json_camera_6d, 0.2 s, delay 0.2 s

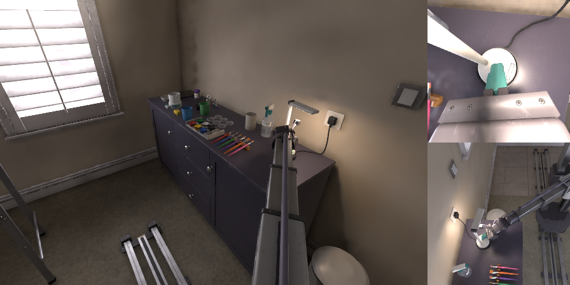R 378 14 1066, 42 29 86, 82 30 -50, 0. Camera 639, 0 -86 -51
{"arm": {"position": [0.378, 0.014, 1.066], "rotation": [0.399, -0.910, 0.114, 0.816, 0.296, -0.497], "gripper": 0.000}}

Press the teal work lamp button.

{"arm": {"position": [0.333, 0.047, 1.012], "rotation": [0.399, -0.910, 0.115, 0.816, 0.295, -0.497], "gripper": 0.040}}
